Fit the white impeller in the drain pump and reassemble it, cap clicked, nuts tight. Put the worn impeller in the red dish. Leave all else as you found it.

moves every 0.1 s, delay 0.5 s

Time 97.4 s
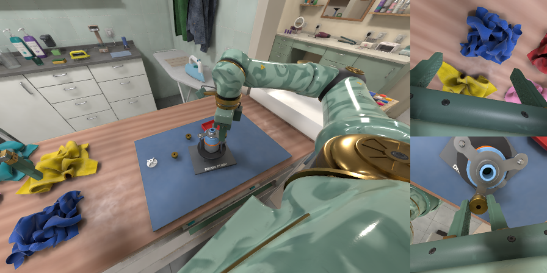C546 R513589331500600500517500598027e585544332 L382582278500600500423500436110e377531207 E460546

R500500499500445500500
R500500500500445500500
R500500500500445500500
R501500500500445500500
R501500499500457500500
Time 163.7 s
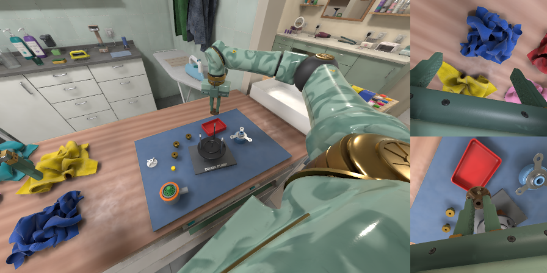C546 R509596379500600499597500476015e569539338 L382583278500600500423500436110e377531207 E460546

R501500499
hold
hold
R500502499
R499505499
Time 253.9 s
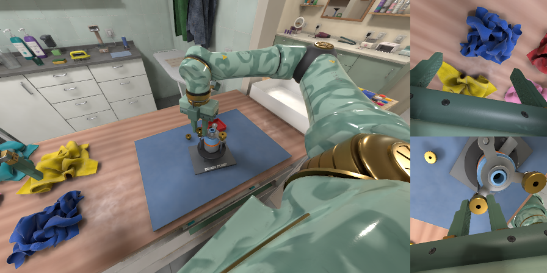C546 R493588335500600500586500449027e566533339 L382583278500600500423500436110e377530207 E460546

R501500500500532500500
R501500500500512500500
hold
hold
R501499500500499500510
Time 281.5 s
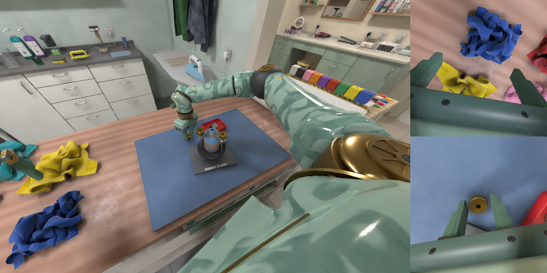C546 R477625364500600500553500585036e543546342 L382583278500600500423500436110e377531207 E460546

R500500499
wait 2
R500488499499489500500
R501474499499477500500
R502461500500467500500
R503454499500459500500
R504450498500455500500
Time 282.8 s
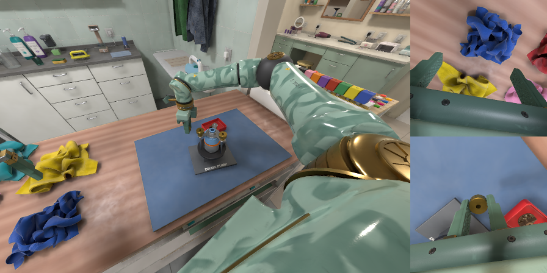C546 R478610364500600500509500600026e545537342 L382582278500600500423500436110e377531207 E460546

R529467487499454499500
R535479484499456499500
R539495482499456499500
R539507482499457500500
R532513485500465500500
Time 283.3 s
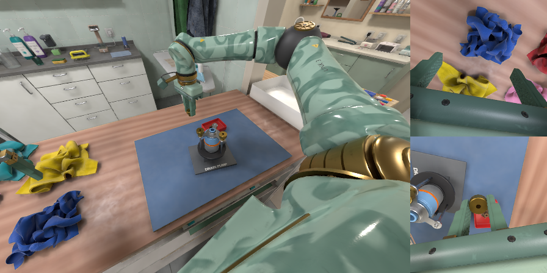C546 R483584361499600501429499570026e553522340 L382583278500600500423500436110e377531207 E460546

R521513490500476499500
R510508495500487499500
R503502498
hold
hold
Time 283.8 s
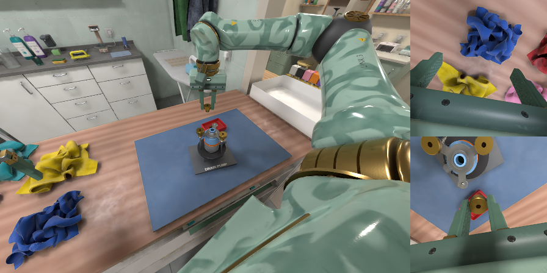C546 R502576353499600500400499494026e572520334 L382582278500600500423500436110e377531207 E460546

R500507499
R500514500
R501515500
R501512499
R500510499
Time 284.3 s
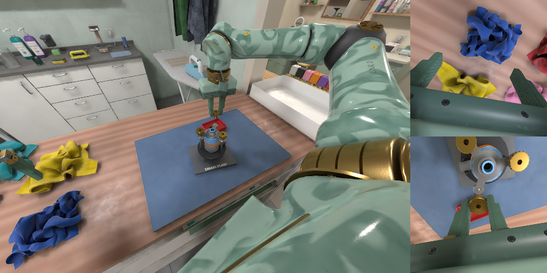C546 R507579350500600500404500471026e578523333 L382582278500600500423500436110e377531207 E460546

R500507500500504500500
R500504500500523500500e500499500
R501502500500544500500
R501502500500554500500
R501502499500555500500
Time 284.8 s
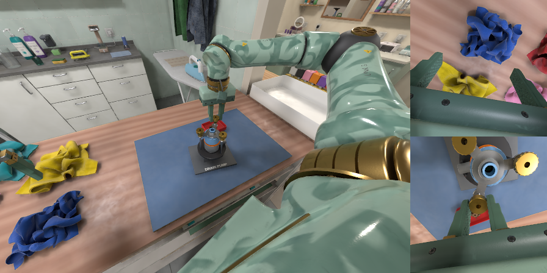C546 R507586350500600500404500471026e578525333 L382582278500600500423500436110e377531207 E460546

R501502499500555500500
R501501499500556500500
R501501499500556500500
R501501499500556500500e500502500
R500501499500556500500
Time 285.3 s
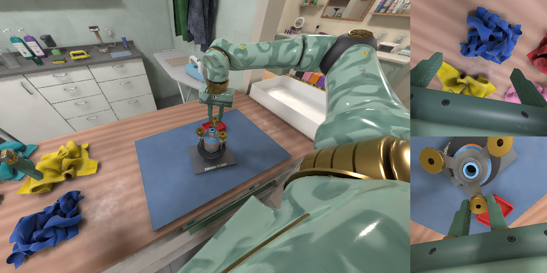C546 R507587351500600500406500534026e578526334 L382583278500600500423500436110e377531207 E460546

R500501499500556500500
R500501500500556500500
R500501500500556499500
R500501500500556499500
R500501500500556500500e499501500
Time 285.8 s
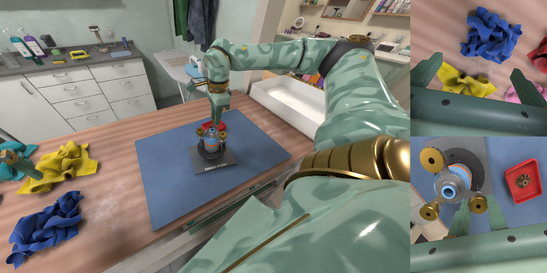C546 R508587350500600500482500598026e578528334 L382582278500600500423500436110e377531207 E460546

R500501500501555500500
R500501500501556499500
R500501500500556499500
R500500500500556500500
R500500500500556499500
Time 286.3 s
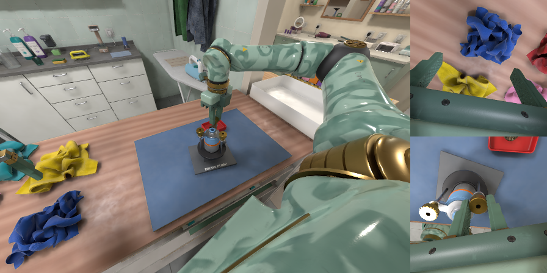C546 R507587350500600500576501565026e578531334 L382582278500600500423500436110e377531207 E460546

R501499500500556499500
R501499500500555500500e498500501
R501498500500556500500
R501498500500556500500
R501497500500556500500
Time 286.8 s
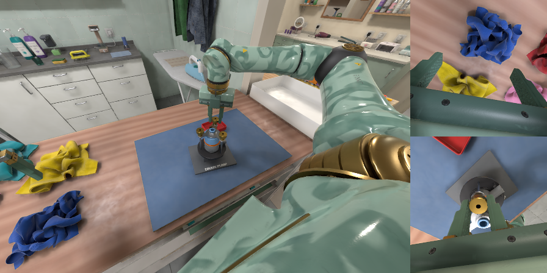C546 R507587350499600500595500468026e579533334 L382582278500600500423500436110e377531207 E460546

R501497500500555500500
R501496500500551500500
R501496500500532500500
R501496500500512500500
hold
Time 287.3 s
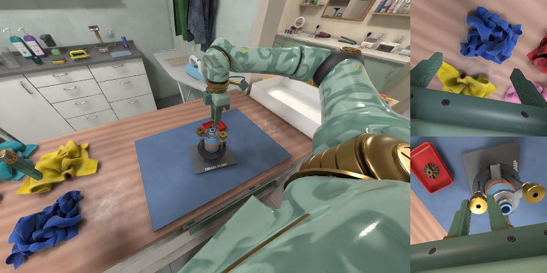C546 R507587350500600500520500402026e579534334 L382582278500600500423500436110e377531207 E460546

hold
R501496500500500500510
R501495500500496500508
R501498499500476499500
R500500499500456499500e500494500
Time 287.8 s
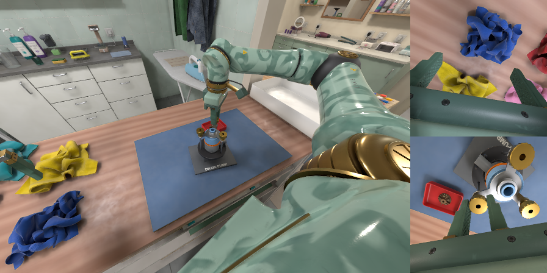C546 R507587350500600500461500408026e579536335 L382582278500600500423500436110e377531207 E460546

R500500500500446500500
R500500499500445500500
R501500499500445500500
R500500500500444500500
R500500500500444500500e500494500
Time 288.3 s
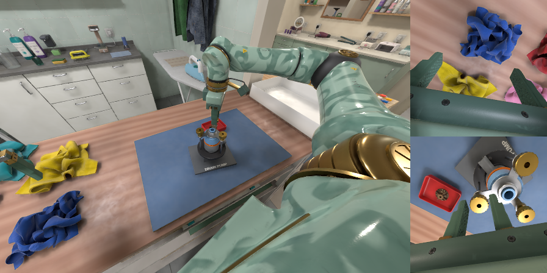C546 R507587350500600500484500401034e578536335 L382582278500600500423500436110e377531207 E460546

R500500499500444500500
R501499499500445500500
R501500499500445500500
R500500500500445500500
R500500500500445500500
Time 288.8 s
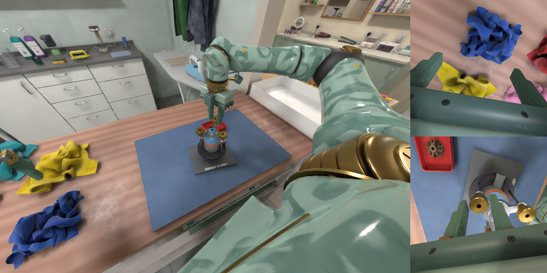C546 R507587350500600500577500436034e578534335 L382583278500600500423500436110e377531207 E460546

R500500500500445500500e499494499 Le500500501
R500500499500445500500
R500499500500445500500
R501499500499445500500
R501500499499444500500
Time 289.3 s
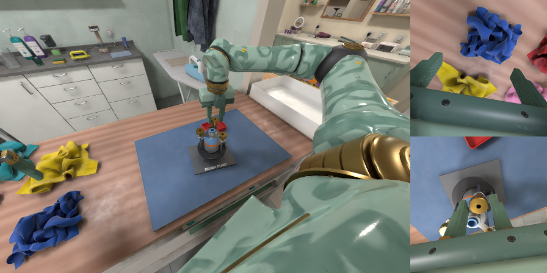C546 R507587350500600500594500534034e578532334 L382583278500600500423500436110e377531207 E460546

R500500499500444500500
R500500500500444500500e500494499
R500500500500445500500
R501500499500445500500
R501500499500445500500
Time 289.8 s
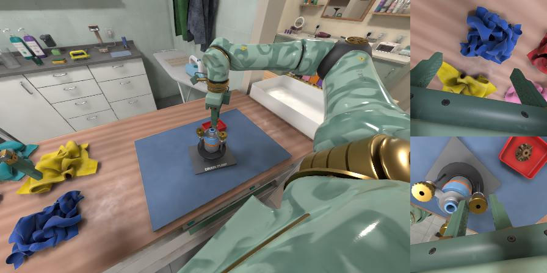C546 R507587350500600499519501598034e578529334 L382582278500600500423500436110e377531207 E460546

R500500500500445500500
R500500500500449500466
R500500500500468500500
R501501499500492500500
R501501499500521500500e498498500
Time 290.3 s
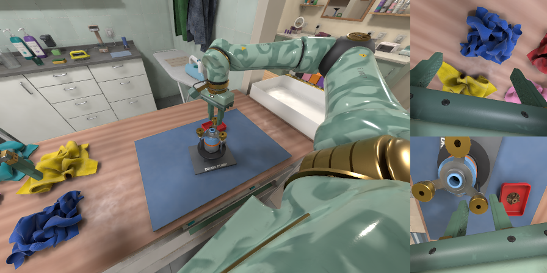C546 R507588350500600500425500566034e578528334 L382583278500600500423500436110e377531207 E460546

R501501499500544500500
R500501499500554500500
R500501499500556500500
R500501499500557500500
R500501500500557500500
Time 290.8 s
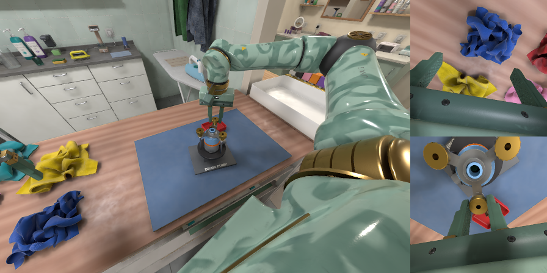C546 R507588350500600500402500518026e578527334 L382583278500600500423500436110e377531207 E460546

R500501500500556500500
R500501500500556500500e500501500
R500500500500557500500
R500500500501556500500
R500500500501556500500
